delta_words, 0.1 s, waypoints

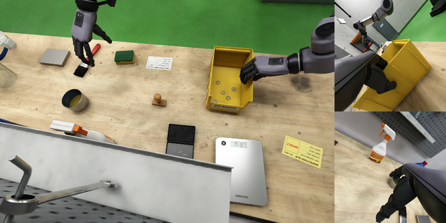R -298 445 436, 0 100 0, -52 0 -86, 96, tips 15 -12 123, 26 105 124, 5 106 125, -16 106 122, -40 102 103. L 267 559 361, -35 94 -4, 87 31 -39, 14, tips 15 -33 125, 22 -63 125, 5 -61 125, -12 -61 122, -31 -61 109. Base. Camera 647, -9 92 38, 100 9 0

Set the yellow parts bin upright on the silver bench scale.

L right 0 tipaway 0 close 9t500499499i500507500m500507500r500507500l501507500 B500500500
